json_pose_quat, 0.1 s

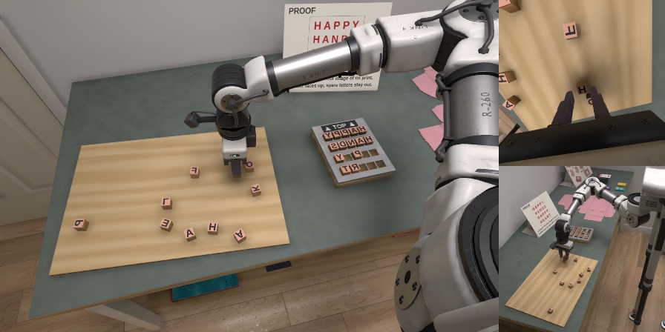R 627 148 58, -1 0 -100, 98 -18 -1, 31. Base. Camera 244 208 612, 55 -13 -83, -24 -97 0
{"arm": {"position": [0.627, 0.148, 0.058], "rotation": [0.003, -0.768, -0.641, 0.002], "gripper": 0.031}, "base": [0.000, 0.000, 0.000]}

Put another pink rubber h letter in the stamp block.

{"arm": {"position": [0.627, 0.148, 0.054]}}
